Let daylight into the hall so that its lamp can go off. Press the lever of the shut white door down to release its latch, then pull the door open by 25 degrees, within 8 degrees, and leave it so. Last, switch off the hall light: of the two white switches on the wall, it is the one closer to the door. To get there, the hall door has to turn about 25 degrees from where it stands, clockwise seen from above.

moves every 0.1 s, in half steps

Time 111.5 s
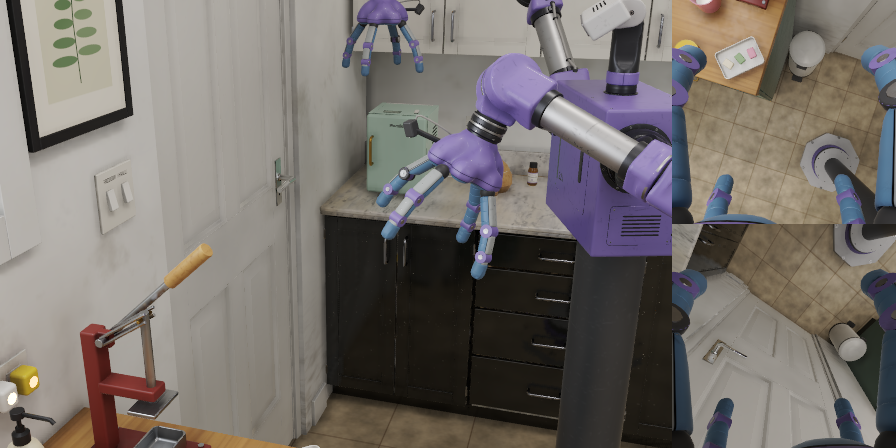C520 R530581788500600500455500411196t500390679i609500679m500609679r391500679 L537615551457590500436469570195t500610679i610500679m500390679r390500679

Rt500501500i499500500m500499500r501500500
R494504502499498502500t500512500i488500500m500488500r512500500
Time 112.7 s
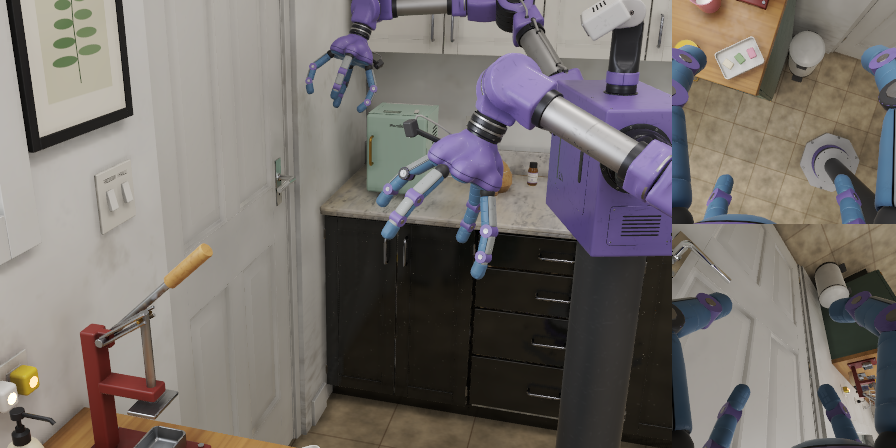C520 R496606793462586467500464407133t500419679i572500679m500572679r428500679 L537615551457590500436469570195t500610679i610500679m500390679r390500679

R431570512487484543500t500509500i488500500m500488500r512500500
R434572511490486546500t500509500i488500500m500488500r512500500
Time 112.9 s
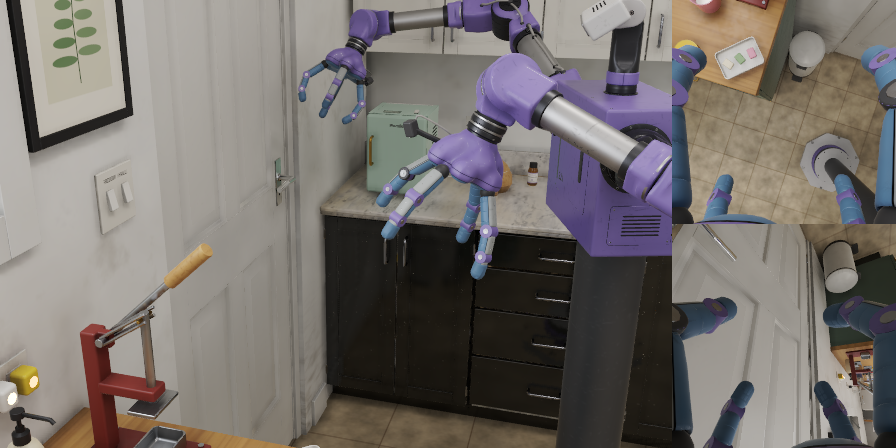C520 R488613794452578461511461409121t500425679i565500679m500565679r435500679 L537615551457590500436469570195t500610679i610500679m500390679r390500679

R440574509491488548500t500509500i488500500m500488500r512500500
R446574507493492548500t500511500i488500500m500488500r512500500
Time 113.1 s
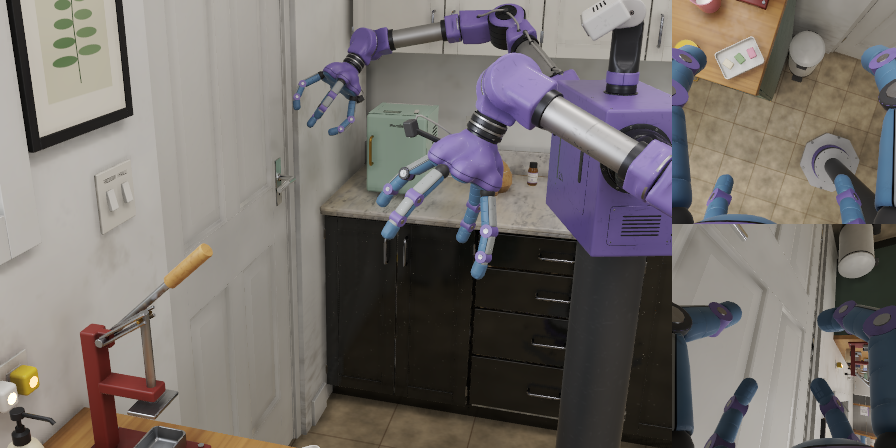C520 R483619795444571457520461410111t500429679i560500679m500560679r440500679 L537615551457590500436469570195t500610679i610500679m500390679r390500679

R452574506495498547500t500512500i495500500m500495500r505500500
R462574505499504546500t500512500i494500500m500494500r506500500
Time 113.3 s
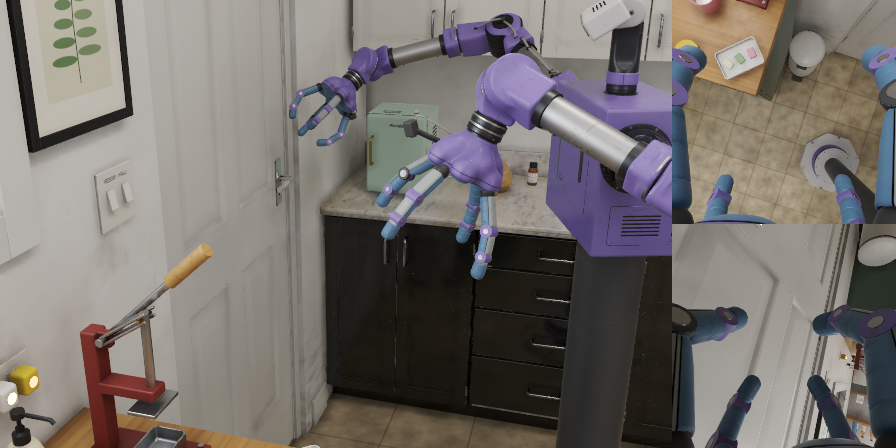C520 R477628795431557455529464411096t500438679i554500679m500554679r446500679 L537615551457590500436469570195t500610679i610500679m500390679r390500679

R471572502503508545500t500512500i496500500m500496500r504500500
R480566502508512541500t500503499i494500499m500494499r506500499
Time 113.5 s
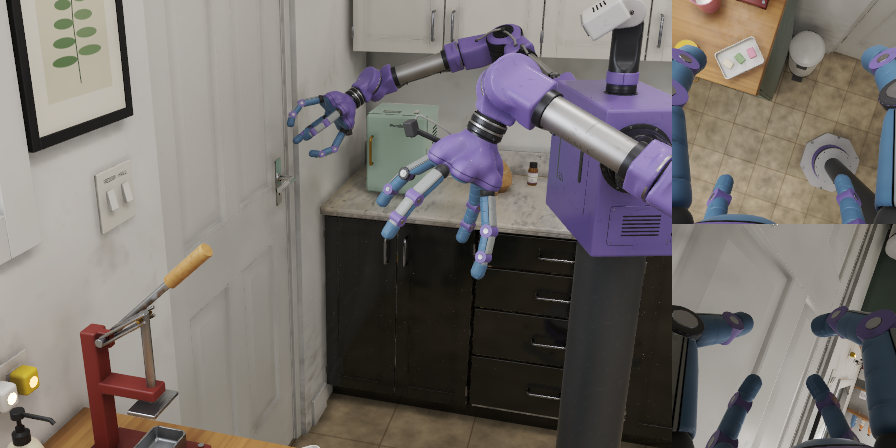C520 R474633795424549456531468411089t500444679i552500679m500552679r448500679 L537615551457590500436469570195t500610679i610500679m500390679r390500679

R487558499511514537500t500511497i481500495m500481495r519500495
R494554500513516532500t500504499i495500499m500495499r505500499
